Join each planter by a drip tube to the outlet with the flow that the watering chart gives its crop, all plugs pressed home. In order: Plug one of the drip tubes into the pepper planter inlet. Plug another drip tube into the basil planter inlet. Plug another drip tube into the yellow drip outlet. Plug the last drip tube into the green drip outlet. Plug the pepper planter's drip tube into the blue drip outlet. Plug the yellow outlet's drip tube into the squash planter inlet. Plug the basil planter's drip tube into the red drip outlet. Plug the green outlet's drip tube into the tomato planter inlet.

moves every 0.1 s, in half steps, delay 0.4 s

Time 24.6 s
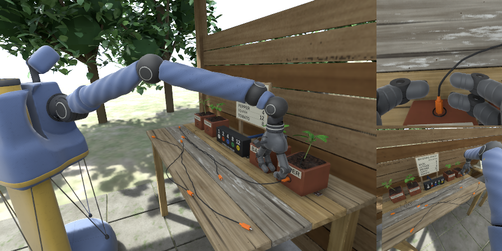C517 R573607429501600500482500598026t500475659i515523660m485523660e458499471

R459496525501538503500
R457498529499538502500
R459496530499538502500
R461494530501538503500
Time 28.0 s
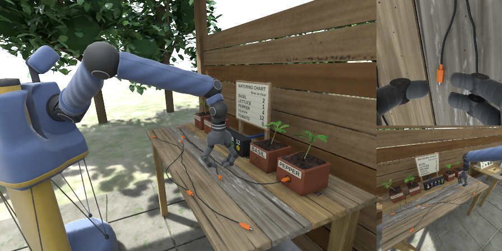C517 R528614462499600500599501516026t500475659i515523660m485523660e427491433

R499528519500502500500
R498528516500502500500
R498530512500502500500
R497532508
R497530503
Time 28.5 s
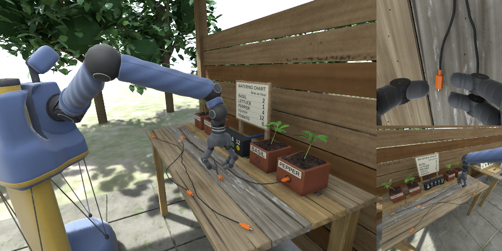C517 R528618464500600500599500515026t500475659i515523660m485523660e428493432

R497524501
R498514499
R498506499
hold
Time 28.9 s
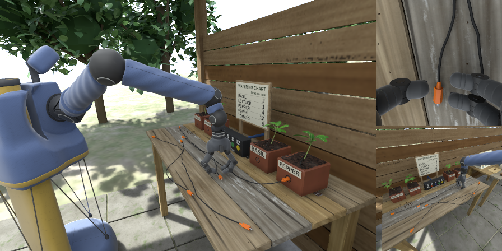C517 R528626467499600500599501514026t500475659i515523660m485523660e431498433

hold
R497496501t500507500i500495500m500495500
hold
Ri500495500m500495500
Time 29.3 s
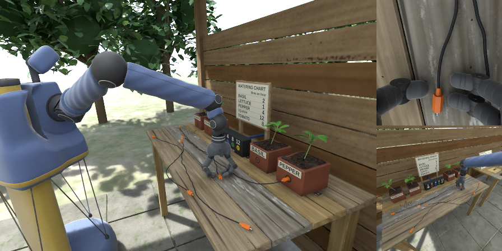C517 R528629466500600500599500514026t500475659i515523660m485523660e432499433

Rt500503500i500495500m500495500
Rt500502500i500495500m500495500
Rt500503500i500495500m500495500
Rt500503500i500495500m500495500
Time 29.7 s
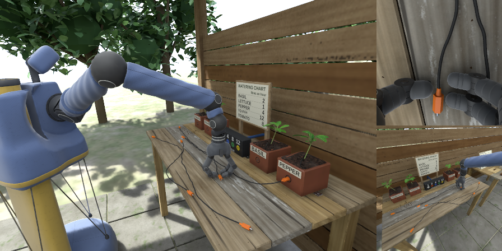C517 R528629467500600500599500514015t500481659i515519660m485519660e432499433

Rt500504500i500495500m500495500
Rt500504500i500495500m500495500
R498498499t500499500i500495500m500500499
Rt500503498i500498499m500496498
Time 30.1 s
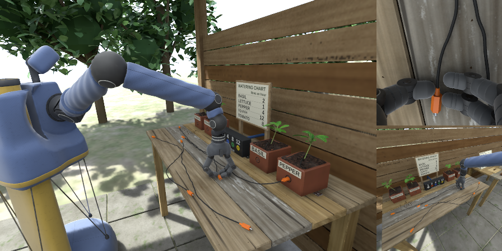C517 R528629467500600500599500514007t500484659i515513660m485513660e432499433

Rt500504497i500498498
Rt500504498
Ri500499499
hold
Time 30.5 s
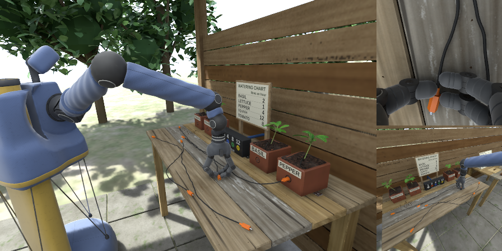C517 R528629466500600500599500514003t500485659i515508660m485512660e432499433

R497496501
R497492501
R497486501
R498480499
R498476499
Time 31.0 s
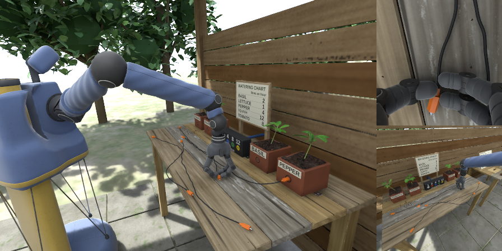C517 R528629466500600500599500514001t500486658i515508659m485511660e432499433

R498468499
R497464501
R499472502
hold
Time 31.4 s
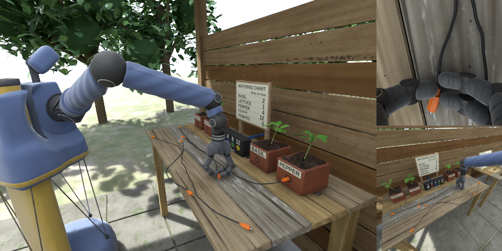C517 R528626466500600500599500514001t500486658i515508659m485511660e431497433

hold
hold
R502488501498492499500
R508478503498482499500
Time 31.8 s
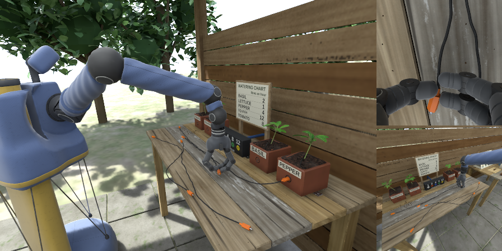C517 R528621467500600500599500514001t500486658i515508659m485511660e430495433

R511472504501470498500
R512474502500464500500
R510474502500462500500
R511474504500462500500
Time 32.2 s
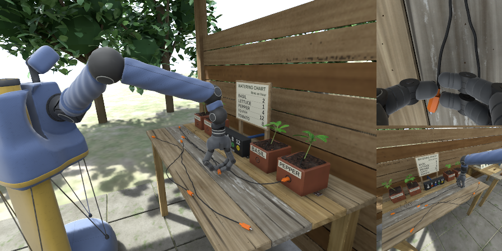C517 R529621467500600500599500516001t500486658i515508659m485511660e430495433

R512474502501462498500
R514474503501462498500
R514476503500462500500
R516476504500462500500
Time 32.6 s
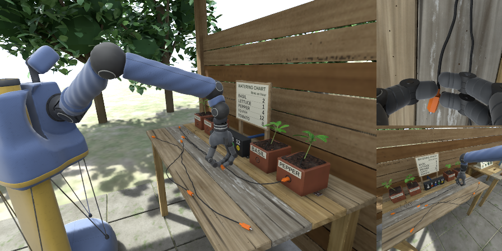C517 R532615467500600500591500542001t500486658i515508659m485511660e431490437

R518476504500462500500
R516478502500462500500
R516480502500462500500
R520482503501462498500
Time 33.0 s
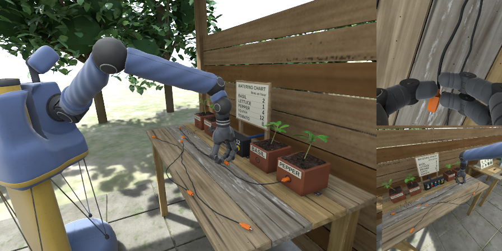C517 R535611468500600500578500563001t500486658i515508659m485511660e432487441

R522486504501462498500
R522488504501462498500
R524492505500462500500e530500539
R524498505500462500500e532502542
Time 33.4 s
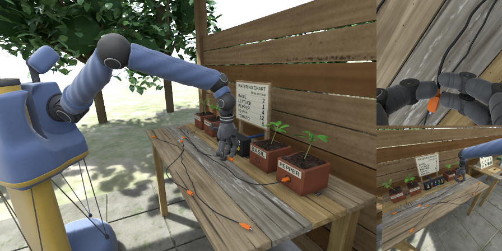C517 R539607468500600500558500582001t500486658i515508659m485511660e434483446

R522504504500464500500
R521506506501464498500
R521506506501462498500
R519510505501460498500
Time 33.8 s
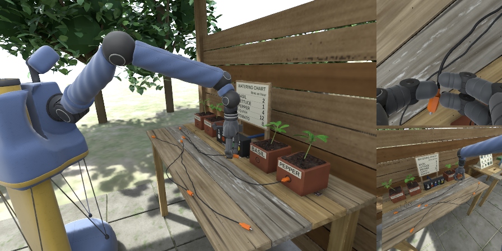C517 R545605469500600500529500596001t500486658i515508659m485511660e439480454

R519512505501462498500
R519512507501462498500
R517512506501462498500
R516512504500462500500
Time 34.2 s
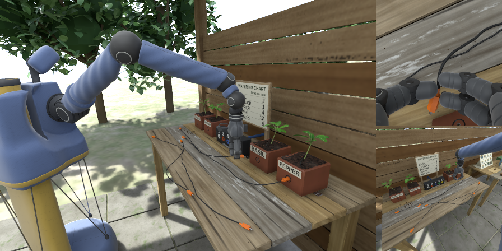C517 R549607470500600500506500600001t500486658i515508659m485511660e442480458

R516514504500462500500
R517516506501464498500
R515516506501470498500
R513516505501476498500
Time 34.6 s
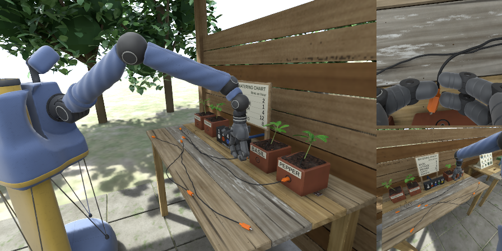C517 R554611472500600500474500597001t500486658i515508659m485511660e447482465

R512516507501486498500
R513514505
R508506503
R500500500
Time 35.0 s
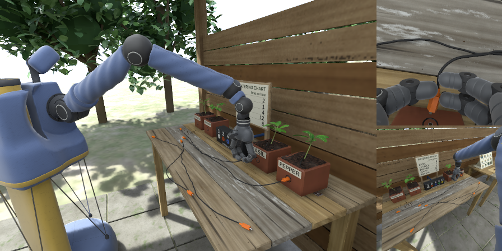C517 R558615473500600500452500588001t500486658i515508659m485511660e450484470

hold
hold
R511500506
R524504509
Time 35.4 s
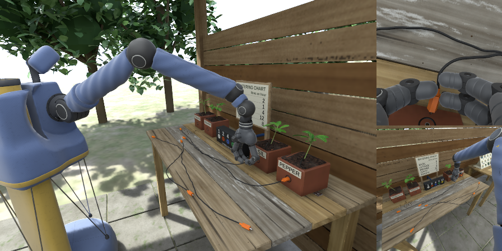C517 R561618474500600500448500586001t500486658i515508659m485511660e452486471

R526504510
R519500507
R511494504
R507494505
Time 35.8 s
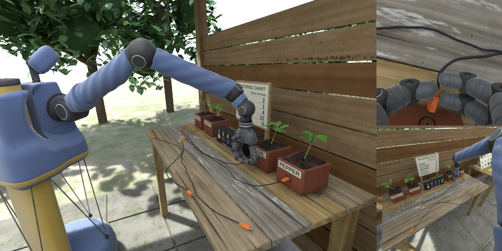C517 R562618475500600501448500586001t500486658i515508659m485511660e454488473

R509494505
R509498503
R511498504500498500500
R512496507
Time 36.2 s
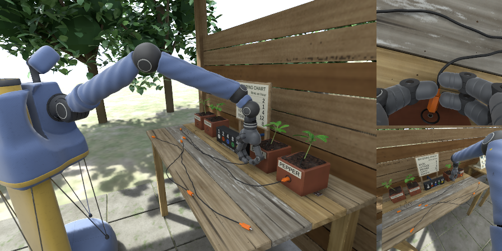C517 R567619476500600500449500586001t500486658i515508659m485511660e457490476

R516494508
R518494509
hold
hold
